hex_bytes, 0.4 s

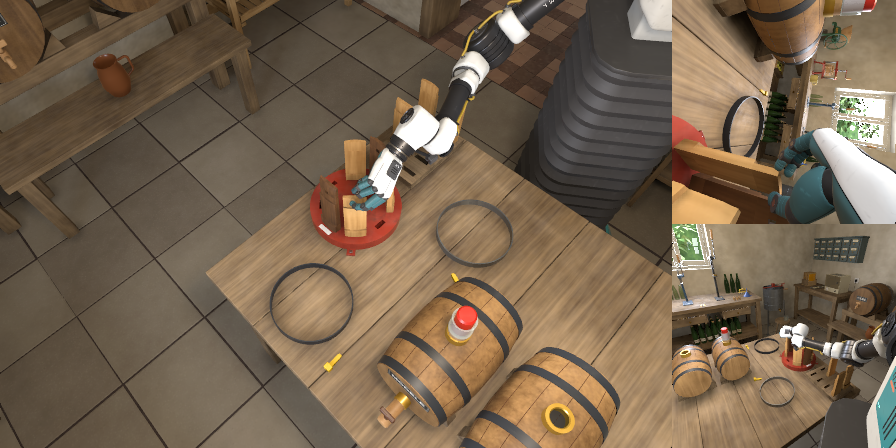R 4 950 655, -78 62 0, 0 -1 -100, 25, tips 15 27 124, 24 67 125, 6 67 125, -10 40 65, -21 39 60. Base. Camera 1909, -4 85 52, 100 5 0

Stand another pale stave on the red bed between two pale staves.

7FF84F5FE7088116DABD280080080080080080080080080080080080D800800800800800800
